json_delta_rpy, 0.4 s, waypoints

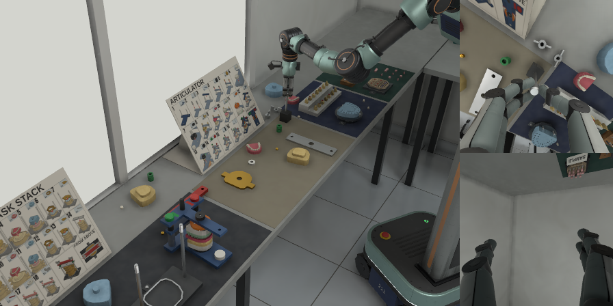R 474 -244 1135, 97 4 -25, -7 99 -12, 126, tips 0 -75 146, 12 74 147, -12 74 147. L 454 507 933, 0 0 -100, 88 -48 0, 5, tips 0 12 145, 12 -11 146, -12 -10 146. Base. Camera -1179 1486 2019, 74 -33 -59, -41 -91 0

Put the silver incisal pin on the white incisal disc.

{"right": {"position": {"x": -0.4, "y": -0.3, "z": 0.1}, "rotation": {"roll": 0.2, "pitch": 0.6, "yaw": -0.2}, "thumb": {"thumb_x": 0.0, "thumb_y": 0.1, "thumb_z": 0.0}, "index": {"index_x": 0.0, "index_y": -0.1, "index_z": 0.0}, "middle": {"middle_x": 0.0, "middle_y": -0.1, "middle_z": 0.0}}, "left": {"position": {"x": -2.0, "y": 9.6, "z": 68.2}, "grip": 0.00, "thumb": {"thumb_x": 0.0, "thumb_y": -9.5, "thumb_z": -4.2}, "index": {"index_x": 0.0, "index_y": 7.3, "index_z": -2.8}, "middle": {"middle_x": 0.0, "middle_y": 7.1, "middle_z": -2.8}}, "base": {"forward": 0.1, "left": 0.5, "turn_left": 0.0}}
